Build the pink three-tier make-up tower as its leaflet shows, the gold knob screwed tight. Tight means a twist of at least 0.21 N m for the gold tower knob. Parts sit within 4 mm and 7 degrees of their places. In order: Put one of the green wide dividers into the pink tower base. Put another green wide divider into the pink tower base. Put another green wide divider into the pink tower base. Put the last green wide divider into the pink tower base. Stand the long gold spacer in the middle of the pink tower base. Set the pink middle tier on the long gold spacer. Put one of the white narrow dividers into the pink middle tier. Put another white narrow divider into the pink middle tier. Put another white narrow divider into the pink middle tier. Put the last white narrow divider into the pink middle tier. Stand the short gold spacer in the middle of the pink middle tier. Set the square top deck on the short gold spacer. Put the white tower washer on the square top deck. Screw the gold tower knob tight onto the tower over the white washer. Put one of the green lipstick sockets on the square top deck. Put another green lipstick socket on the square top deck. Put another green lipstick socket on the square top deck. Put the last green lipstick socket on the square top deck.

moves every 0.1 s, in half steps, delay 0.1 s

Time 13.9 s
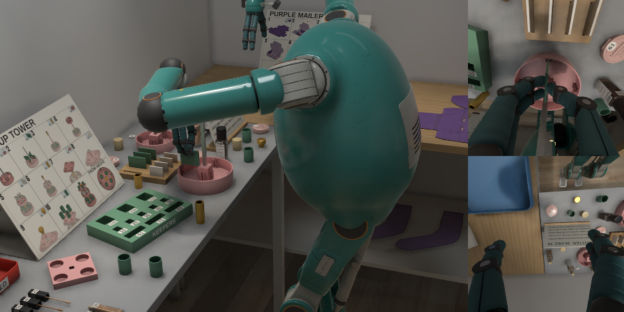C525 R510650786500600500464500407126t500425646i512574647m488574647e578608815 L458702692514598488536506593000t500508644i512493646m488493646e447647625

L500510500
L500512500
L500512500
L500510500
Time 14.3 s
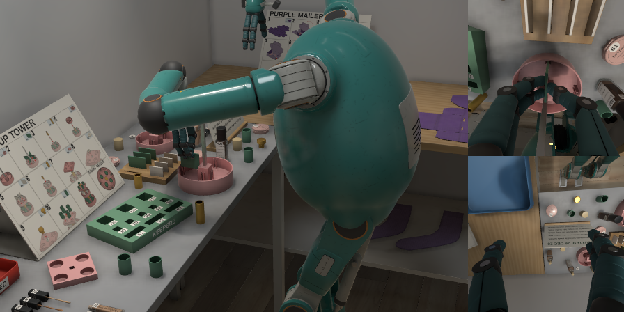C525 R510650786500600500464500407126t500425646i512574647m488574647e578608815 L458704693514598488536506593000t500508644i512493646m488493646e447648624

L500510500
L500510500
L500510500
L500510500
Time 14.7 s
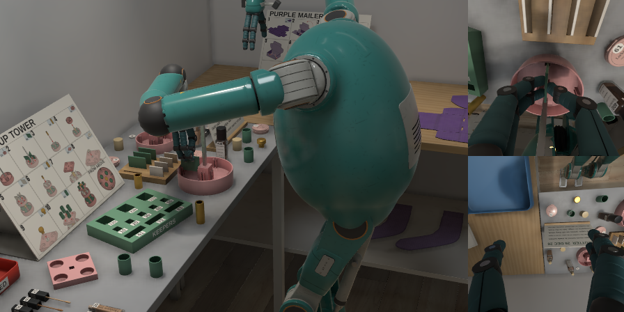C525 R510650786500600500464500407126t500425646i512574647m488574647e578608815 L458707693514598488536506593000t500508644i512493646m488493646e448650624

L500512500t500478487i500519490
L500512500
L502512500
L502510500
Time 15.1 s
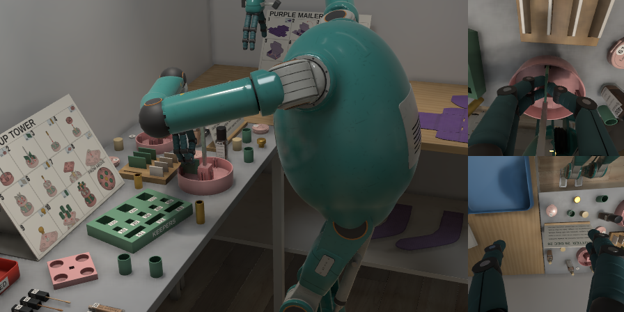C525 R510650786500600500464500407126t500425646i512574647m488574647e578608815 L458709693514598488536506593000t500508644i512493646m488493646e448651624

L500510500
L500508500
L500504500
hold
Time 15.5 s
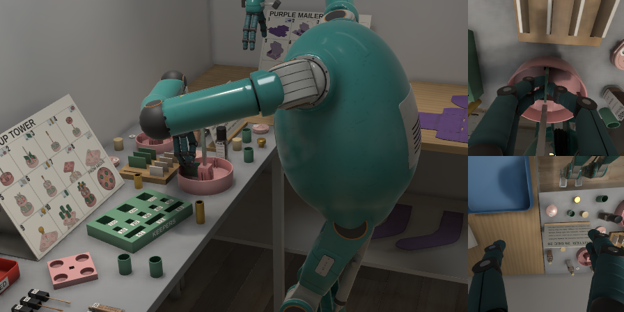C525 R510650786500600500464500407126t500425646i512574647m488574647e578608815 L458711692514598488536506593000t500508644i512493646m488493646e448652624

hold
Lt500488495i500510496m500510496
Lt500501500i500501500m500501500
Lt500502500i500499500m500499500
Lt500502500i500497500m500497500
Lt500503499i500496499m500496499
Li500496500m500496500
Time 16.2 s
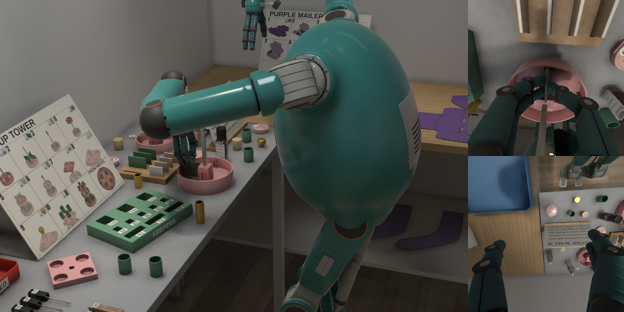C525 R510650786500600500464500407126t500425646i512574647m488574647e578608815 L458711692514598488536506593002t500511645i512492646m488492646e448652624

hold
Lt500502501i500497501m500497501
L500490500t500502501
L500470500t500502501
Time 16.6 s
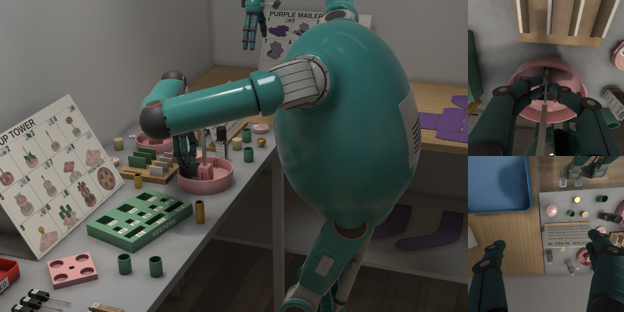C525 R510650786500600500464500407126t500425646i512574647m488574647e578608815 L458711692514598488536506593009t500514645i512487646m488487646e448652624

L488454504500500498500i500499500m500499500
L473452508499500494500i500499500m500499500
L446462518497500492500
L420474530499500492500
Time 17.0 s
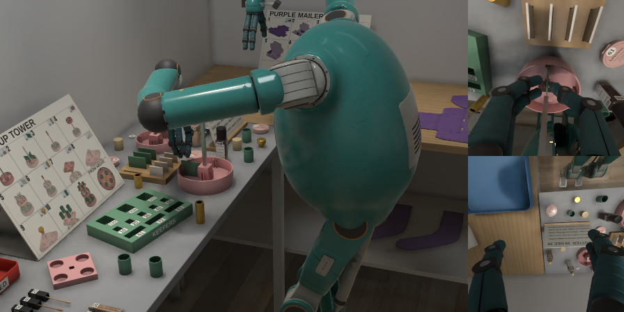C525 R510649786500600500464500407126t500425646i512574647m488574647e578608815 L454702694517598488536505593012t500515645i512486647m488486647e447648625

L403488539
L395502540
L398508537501500504500
L402506535505500507500
